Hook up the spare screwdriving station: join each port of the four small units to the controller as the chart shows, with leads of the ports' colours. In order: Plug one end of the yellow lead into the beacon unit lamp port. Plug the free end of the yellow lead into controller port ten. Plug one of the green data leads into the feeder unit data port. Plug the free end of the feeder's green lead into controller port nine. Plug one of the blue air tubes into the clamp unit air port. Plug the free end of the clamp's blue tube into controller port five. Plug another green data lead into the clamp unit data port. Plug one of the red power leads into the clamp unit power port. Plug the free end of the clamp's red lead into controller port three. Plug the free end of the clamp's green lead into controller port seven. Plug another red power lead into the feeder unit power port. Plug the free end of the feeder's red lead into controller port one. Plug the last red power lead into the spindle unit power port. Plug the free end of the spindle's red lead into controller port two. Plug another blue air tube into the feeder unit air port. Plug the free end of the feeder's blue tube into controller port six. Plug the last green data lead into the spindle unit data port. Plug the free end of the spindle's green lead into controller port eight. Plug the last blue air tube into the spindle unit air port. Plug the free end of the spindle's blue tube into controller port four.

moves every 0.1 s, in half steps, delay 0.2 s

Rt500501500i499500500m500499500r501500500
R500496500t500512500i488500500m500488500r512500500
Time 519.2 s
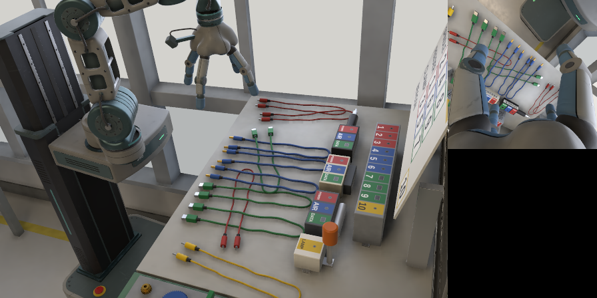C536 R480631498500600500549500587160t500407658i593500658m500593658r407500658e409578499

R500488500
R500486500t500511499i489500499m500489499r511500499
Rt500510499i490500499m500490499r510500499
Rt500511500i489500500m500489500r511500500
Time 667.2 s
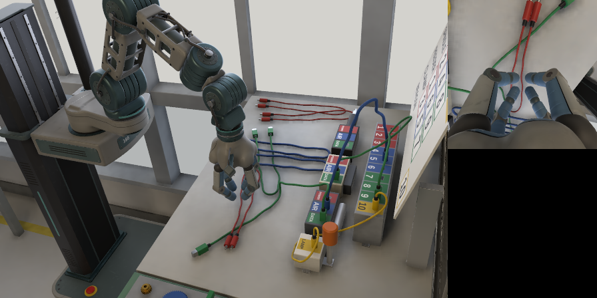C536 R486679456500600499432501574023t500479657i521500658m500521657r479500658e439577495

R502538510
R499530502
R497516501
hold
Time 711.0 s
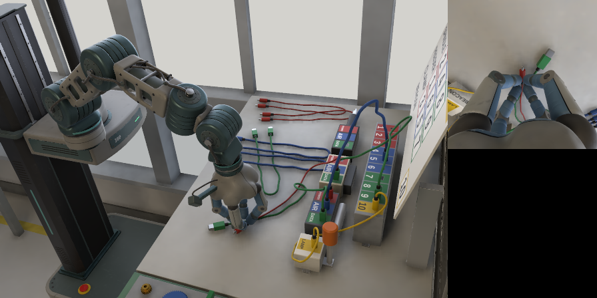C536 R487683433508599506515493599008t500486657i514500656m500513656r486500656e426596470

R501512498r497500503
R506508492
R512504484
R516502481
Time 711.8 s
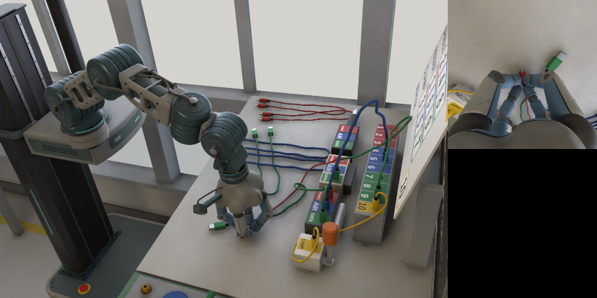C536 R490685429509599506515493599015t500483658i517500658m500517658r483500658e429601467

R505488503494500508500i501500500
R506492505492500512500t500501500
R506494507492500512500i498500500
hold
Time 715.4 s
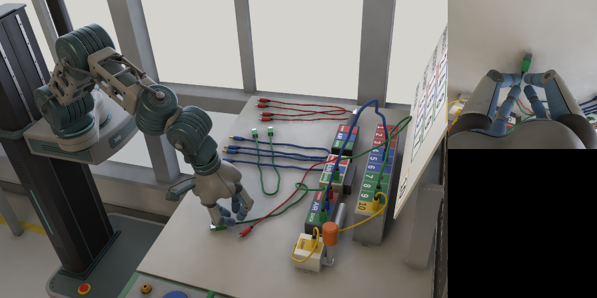C536 R481682436521597508539484591016t500483658i517500658m500518658r483500658e416589470

hold
R503500499499496502500t500493500i506500500m500506500r493500500
R509498495497490505500
R514498493494484508500
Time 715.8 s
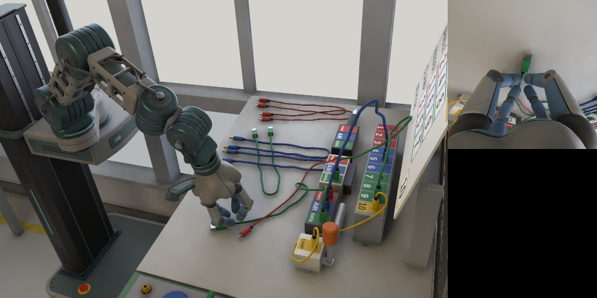C536 R481682436521597508538484591016t500483658i518500658m500518658r482500658e416589470

R518496491493476510500r498500500
R521496488492472512500
R522498486491470514500
R523498489490470513500
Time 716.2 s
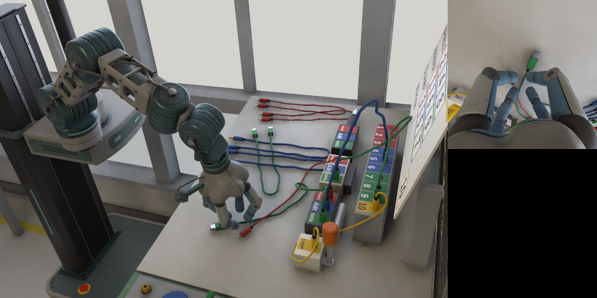C536 R484681435514599507526490596028t500476658i523500658m500523658r476500658e420592470

R521496488490470513500
R518496491492476512500
R516498494494482508500
R511500496495488506500
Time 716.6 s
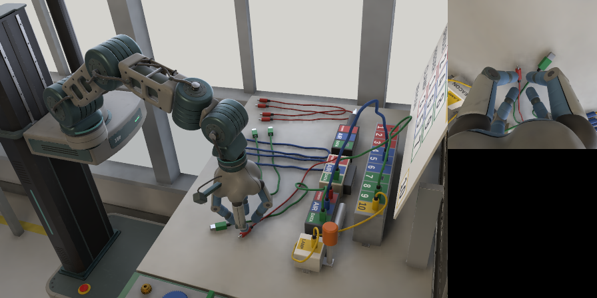C536 R488680432503600502504497600029t500476658i523500658m500523658r476500658e429597471

hold
hold
hold
R498506499504502495500
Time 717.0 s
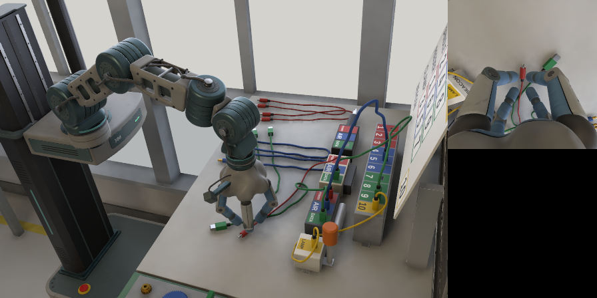C536 R490680431500600500497500600029t500476658i523500658m500523658r476500658e433600472

R500514500508504493500
R496520498510504489500
R500522500513504486500
R498520499512506488500
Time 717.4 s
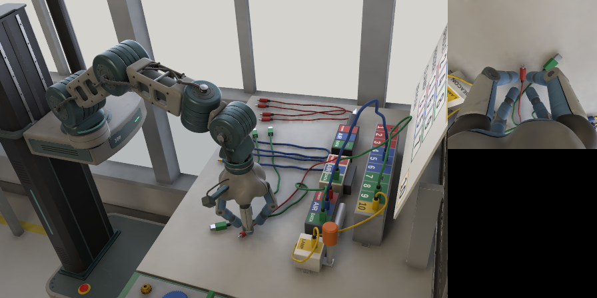C536 R490682431503600503499497600029t500476658i523500658m500523658r476500658e432600471

R498516499509504491500
hold
R500502500504500497500i501500500
hold
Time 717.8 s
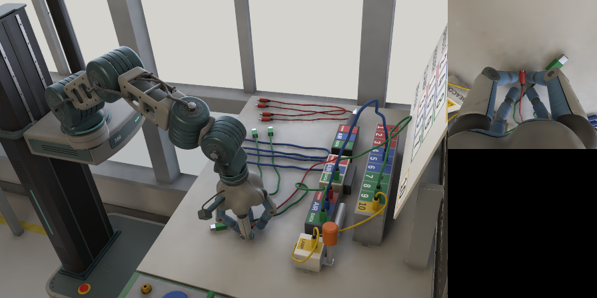C536 R490686431511599510501490599028t500476658i523500658m500523658r476500658e429602466

R500502500t500505500i495500500m500494500r505500500
hold
Rt500505500i495500500m500494500r505500500
Rm500498500
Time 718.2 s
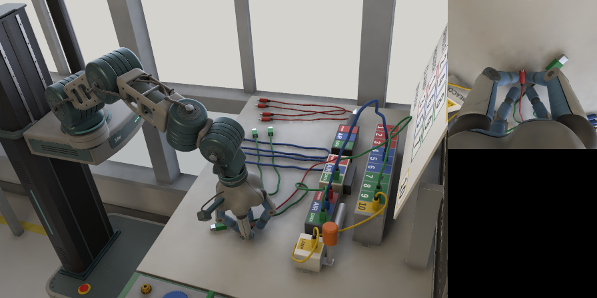C536 R490686431511599511501489599024t500478658i521500658m500521658r478500658e429602466

Rt500503498i495500497m500495497r505500497
Rt500506497i489500495m500490495r509500495
R500500500t500508496i486500493m500487493r512500494
R500490500i488500494m500491495
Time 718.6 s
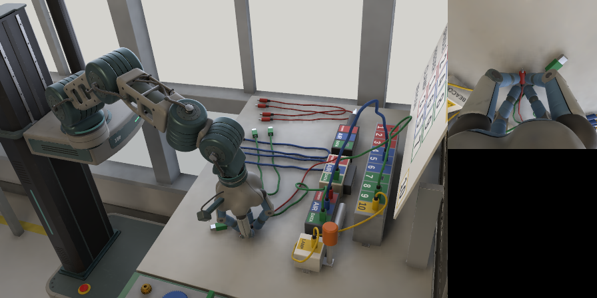C536 R490686431511599511501489599015t500481657i519500657m500516657r483500656e429602466

R497480501500504500500t500508497m500494497
R495484502500510500500t500504498i493500496m500496498r504500498
R488492506500518500500t500503499i495500498m500498499r502500499
R481494507500526500500t500501500i498500499m500502501r498500501
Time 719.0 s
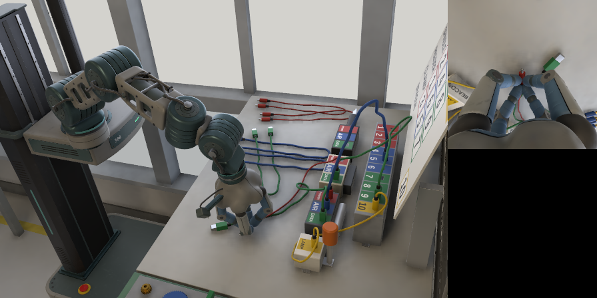C536 R490684431511599511503489599006t500485656i514500655m500510654r489500654e428601466

R479494508500532500500m500501501r499500501
R475494510500536500500t500502499i496500498m500499499r501500499
R473496516500536500500i494500497m500496498r504500498
R468498527500536500500t500504498i493500497m500495498r505500498
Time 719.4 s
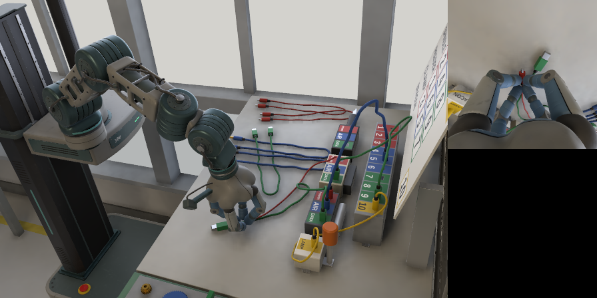C536 R486683433514599508523489597008t500485656i515500656m500512655r487500655e424596468

R464498538499536502500i492500496m500494497r506500497
R462498544499536502500t500505497i491500495m500493496r507500496
R461500546500536500500
R459502545502536501500m500494497r506500497e461470530
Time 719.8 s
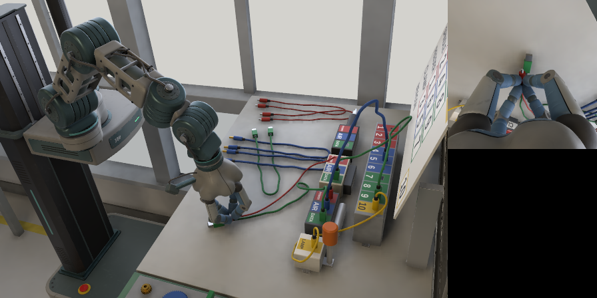C536 R479682439515599504549489587006t500485656i514500656m500510654r489500654e418587474

R457502548502536501500
R456504550502536501500
R456506550500536500500
R455506548499534502500
